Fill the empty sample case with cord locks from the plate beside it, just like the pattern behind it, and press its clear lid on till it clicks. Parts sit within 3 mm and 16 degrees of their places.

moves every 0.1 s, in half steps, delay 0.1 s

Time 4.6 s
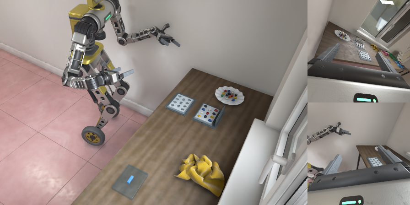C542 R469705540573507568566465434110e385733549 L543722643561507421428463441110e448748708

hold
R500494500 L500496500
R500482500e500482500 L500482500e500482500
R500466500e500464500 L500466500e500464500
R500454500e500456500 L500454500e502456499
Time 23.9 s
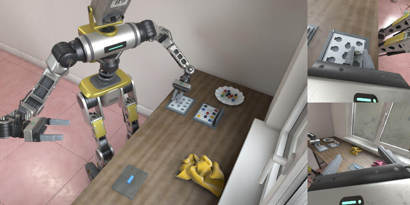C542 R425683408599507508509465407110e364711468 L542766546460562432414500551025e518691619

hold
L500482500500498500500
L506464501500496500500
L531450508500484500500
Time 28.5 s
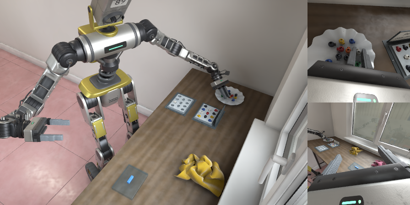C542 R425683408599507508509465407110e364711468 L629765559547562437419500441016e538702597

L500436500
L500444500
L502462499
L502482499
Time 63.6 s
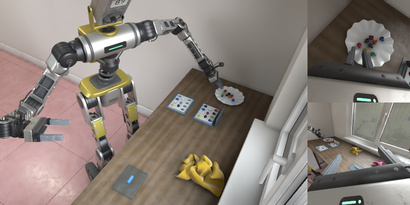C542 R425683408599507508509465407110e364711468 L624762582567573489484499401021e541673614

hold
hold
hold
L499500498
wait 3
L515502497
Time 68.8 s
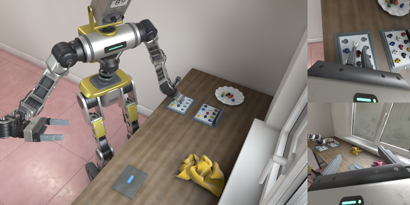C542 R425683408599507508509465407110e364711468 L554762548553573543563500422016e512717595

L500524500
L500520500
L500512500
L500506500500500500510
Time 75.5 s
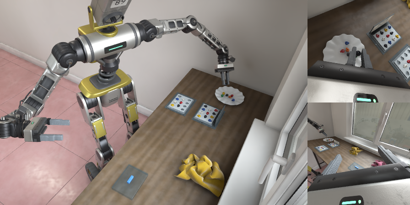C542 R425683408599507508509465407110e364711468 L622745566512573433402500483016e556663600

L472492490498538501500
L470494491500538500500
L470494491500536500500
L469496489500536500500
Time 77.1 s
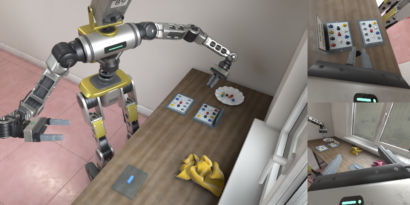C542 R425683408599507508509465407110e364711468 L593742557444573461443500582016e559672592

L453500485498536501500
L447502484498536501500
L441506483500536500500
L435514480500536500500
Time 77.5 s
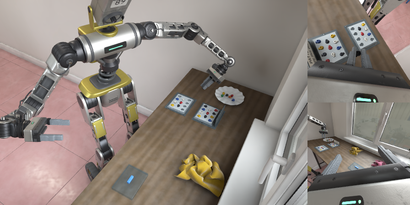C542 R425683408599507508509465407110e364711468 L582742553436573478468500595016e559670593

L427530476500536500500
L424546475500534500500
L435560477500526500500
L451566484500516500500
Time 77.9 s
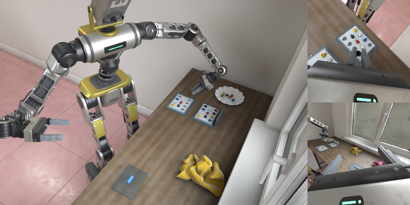C542 R425683408599507508509465407110e364711468 L566750548432573496494500600016e559671593

L469556489500508500500
L485540495500504500500
L494520499
L499508498
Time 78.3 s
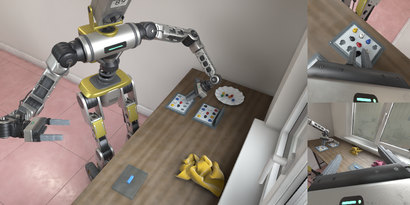C542 R425683408599507508509465407110e364711468 L560761546432573500500500600016e558679590

L500502500
hold
hold
hold
L500510500
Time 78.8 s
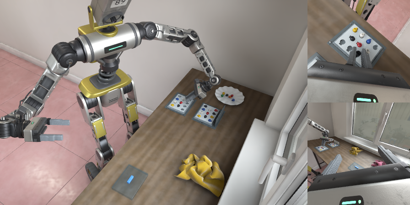C542 R425683408599507508509465407110e364711468 L560761546432573500500500600016e558679590

L500522500
L500526500
L500522500
L500512500
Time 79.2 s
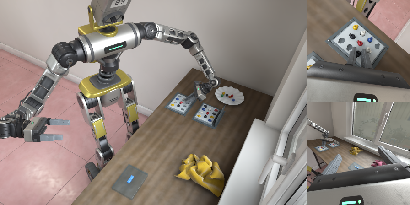C542 R425683408599507508509465407110e364711468 L560766546432573500500500600016e558682588

L500506500500500500510
L500502500500500500505
hold
hold
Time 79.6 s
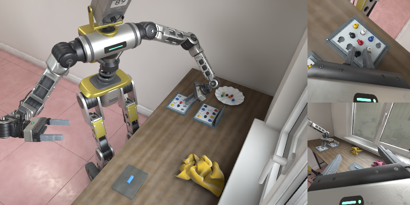C542 R425683408599507508509465407110e364711468 L560767546432573500500500600021e558683588

hold
hold
L500484500500498500500
L503470501500496500500
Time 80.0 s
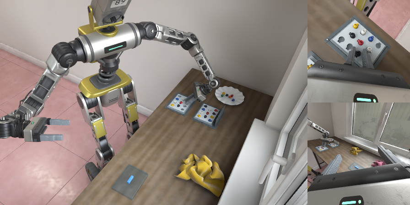C542 R425683408599507508509465407110e364711468 L560767546432573500500500600021e558683588

L512468504500484500500
L520472509501472502503
L529482512501464502500
L536492515498462501500
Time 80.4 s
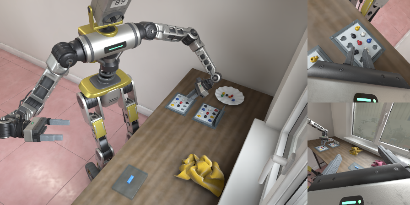C542 R425683408599507508509465407110e364711468 L563760547432573490485499599024e558677592

L536498515498462501500
L536498515499464503500
L536500515499464503500
L536500515500462500500
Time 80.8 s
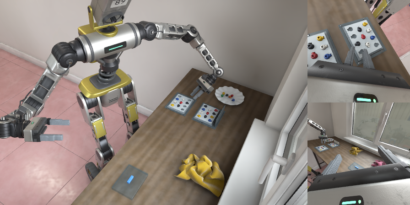C542 R425683408599507508509465407110e364711468 L571759551437572471458500591024e557675595

L535500513500462500500
L535500513498464501500
L533500514498464501500
L532500513500464500500
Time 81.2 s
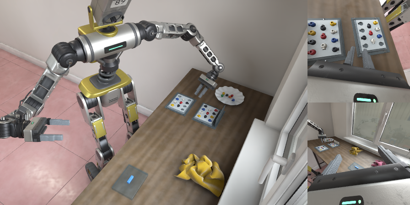C542 R425683408599507508509465407110e364711468 L579759554447571454434500575024e557673597

L532500513500462500500
L533500514498462501500
L533500514498464501500
L532500513500464500500
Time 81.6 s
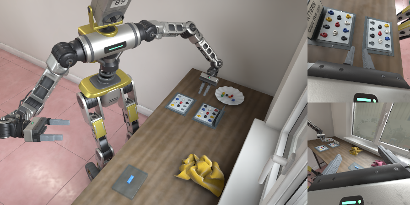C542 R425683408599507508509465407110e364711468 L586759557462571440416500554024e556671599

L532500513500462500500
L532500513498462501500
L533500514497464499500
L533500514497464499500
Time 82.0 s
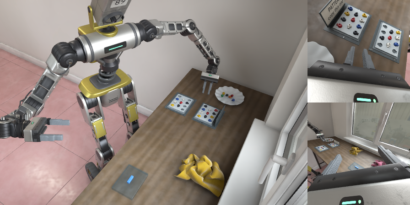C542 R425683408599507508509465407110e364711468 L593759560480570431404499528024e555668601

L532500513500464500500
L532500513500464500500
L533500514498462501500
L532500517497462499500
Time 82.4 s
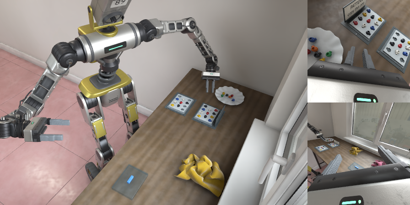C542 R425683408599507508509465407110e364711468 L600759563500569428400500500024e555665602

L533500514499464498500
L533500514500464500500
L536500515498462501500
L535502518499462498500
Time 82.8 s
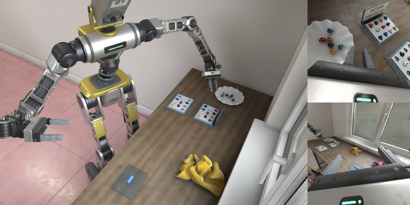C542 R425683408599507508509465407110e364711468 L608759566520569430404499472024e555663602

L537500517499464498500
L537500517499464498500
L540502517499462498500
L540504517498462501500
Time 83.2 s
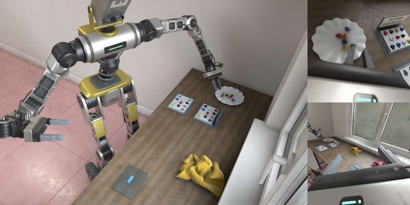C542 R425683408599507508509465407110e364711468 L616759570539568438416500446024e555661602

L539504516498466501500
L536504515499470498500
L528506510501478497500
L520506506500486500500
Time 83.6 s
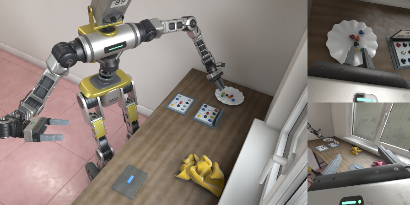C542 R425683408599507508509465407110e364711468 L624761574553567449431499427024e555663602

L514504503500494500500
hold
hold
hold
L511502491
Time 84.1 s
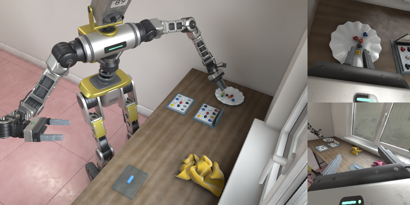C542 R425683408599507508509465407110e364711468 L626761574556567451434500425024e555665603

L523506480500502500500
L530516473500504500500
L529524472500504500500
L519526481
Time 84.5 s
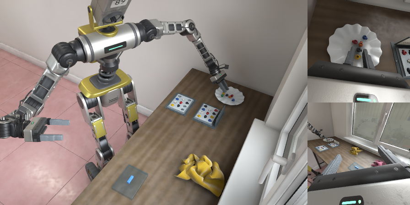C542 R425683408599507508509465407110e364711468 L630763571555567450433500426024e554670602

L507522493
L502514499
hold
hold
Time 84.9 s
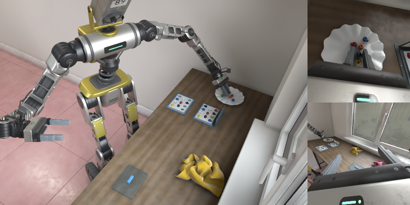C542 R424683408599507508509465407110e364711468 L633767568555567450433499426024e554678599

L498504501500502500493
hold
hold
hold
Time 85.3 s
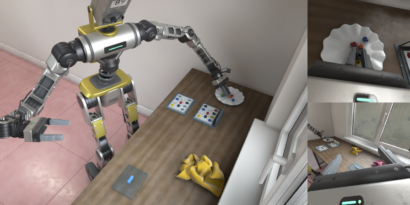C542 R425683408599507508509465407110e364711468 L633767568554567449432499427017e554678598

hold
hold
hold
L498502501503500501508
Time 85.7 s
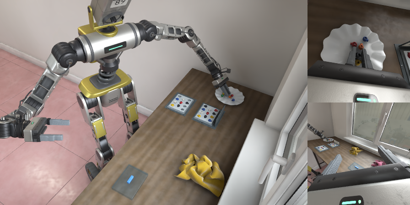C542 R425683408599507508509465407110e364711468 L633767568554567449432499427017e554678598

hold
L500500500500500500500
hold
hold
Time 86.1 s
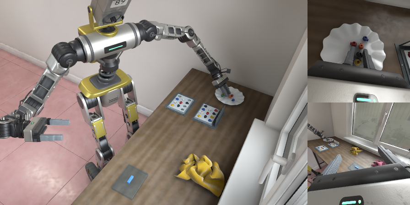C542 R425683408599507508509465407110e364711468 L633767568554567450432500427025e554678598

hold
hold
L500486500500498500500
L500474500500496500500
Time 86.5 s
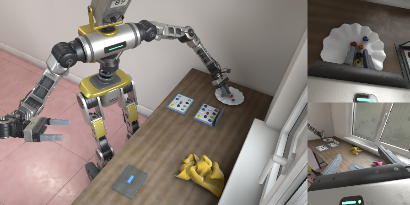C542 R425683408599507508509465407110e364711468 L633767568554567449432500427025e554678598

L503478501502484503500
L503488501503472505496
L501494502504470507500
L499498503505474508500
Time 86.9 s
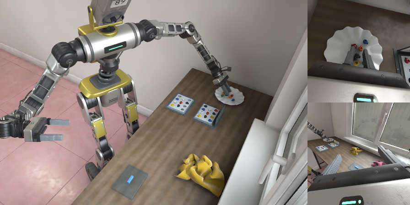C542 R425683408599507508509465407110e364711468 L633763568559569457441499419025e554671601

L500498500505476508500
L499498498505474508500e480516517
L500496500505470511500e474528519
L503494505506466513500
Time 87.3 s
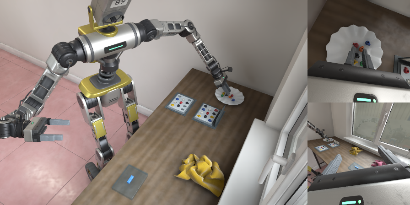C542 R425683407599507508509465407110e364711468 L633763568561574472458500409021e552671604

L504494502505466516500
L503494501504466517500
L500494500504466517500
L500496500501466516500
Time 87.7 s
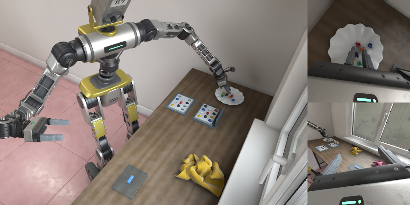C542 R425683408599507508509465407110e364711468 L634762569557582490483500401021e550676604

L500496500501466516500
L499496498500466514500
L498496497499464513500
L500498496499464510500
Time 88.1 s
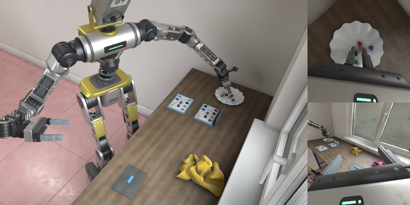C542 R425683408599507508509465407110e364711468 L633761568547588504509499400021e552680600

L498498494500464507500
L497498492502464499500
L499498491505466490500
L498502489508472483500
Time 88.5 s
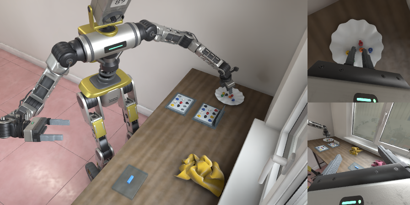C542 R425683408599507508509465407110e364711468 L633760567541590516536500407021e553685594

L500502488510480479500
L501506490510488482500
L503508493507494486500
L503506498505498492500
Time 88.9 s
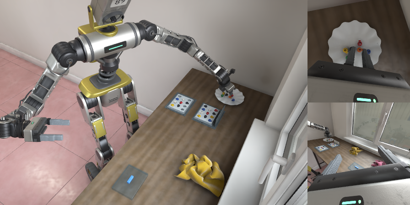C542 R425683408599507508509465407110e364711468 L633761565549582529551500414021e553690590

L502504499
hold
hold
L513502509
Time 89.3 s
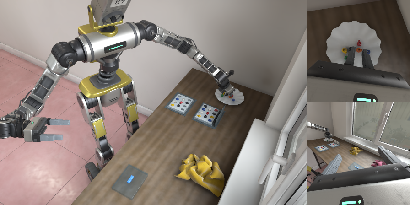C542 R425683408599507508509465407110e364711468 L633762565551580531551500414021e552691589

L526506514
L535516518
L535522518
L522524512
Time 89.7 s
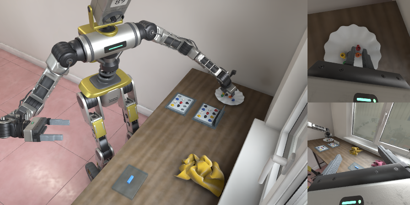C542 R425683408599507508509465407110e364711468 L638763567551580531552500414021e553692586

L508522505
L501514502
hold
hold
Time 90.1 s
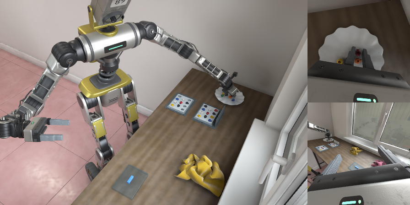C542 R425683408599507508509465407110e364711468 L641768569551580531551500414021e554695581

L500500500499500498491
hold
L500500500
hold
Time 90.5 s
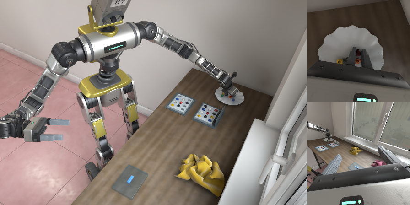C542 R425683408599507508509465407110e364711468 L641768569552580530551499414016e553695582

L500500500501500502494
hold
hold
hold
L500486500
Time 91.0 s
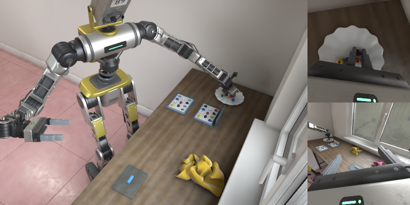C542 R425683408599507508509465407110e364711468 L641768569551580531551500414016e554695581

L499468498499502498500
L494456499499514498500
L488454500500526500500
L481454496500534500500
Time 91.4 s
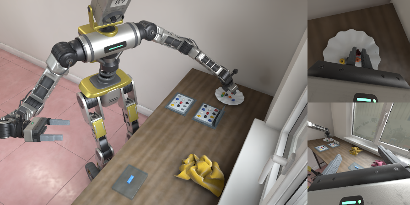C542 R425683408599507508509465407110e364711468 L640761569554580527545499411016e553691587

L474456493500536500500
L467464493500536500500
L463470491500536500500
L457478485500536500500
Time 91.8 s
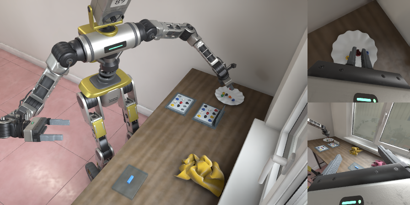C542 R425683408599507508509465407110e364711468 L634752567560579512520500402016e553675600

L449488480500536500500e542356454
L444496484499536503500e530386450
L445496492500536504500e506432480
L444494494501534502500
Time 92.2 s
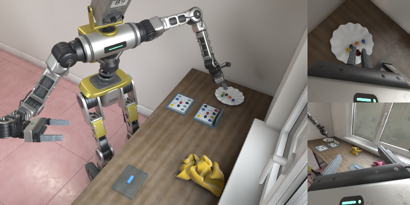C542 R425683407599507507509465407110e364711468 L623749563560580495492500400016e560648595

L441498490500534500500
L439500487500536500500
L435500487500536500500
L429500486500536500500
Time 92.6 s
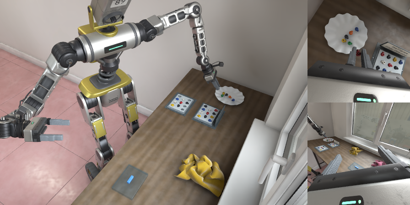C542 R425683408599507508509465407110e364711468 L609749561556580479465500406016e558641597

L423500483500536500500
L412502481500536500500
L403504479500534500500
L400514478500528500500
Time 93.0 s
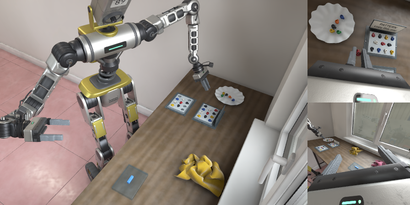C542 R425683408599507508509465407110e364711468 L591749557549580465442500419016e555638600

L403526479500522500500
L415542483500516500500
L436550489500510500500
L461546492
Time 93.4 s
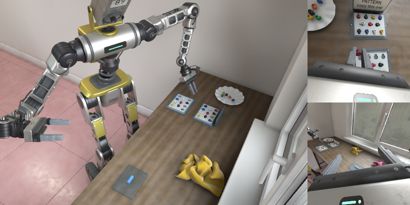C542 R425683408599507508509465407110e364711468 L571756553543580458430500428016e555643601

L481534496500502500500
L493518500
L498508501
hold
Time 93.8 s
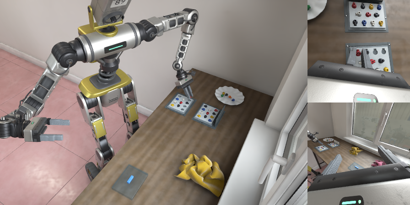C542 R425683408599507508509465407110e364711468 L568762552543580457429500429016e556651602

hold
hold
L502510499
L503522498500498500500
L502524499
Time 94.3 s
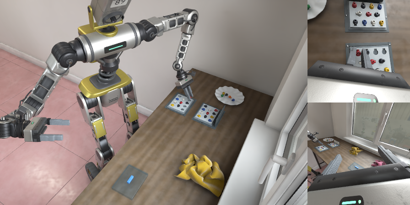C542 R425683408599507508509465407110e364711468 L568763552543580457429500429016e556653602

L503520501
L501512502
L500506500500500500510
L498502501500500500505
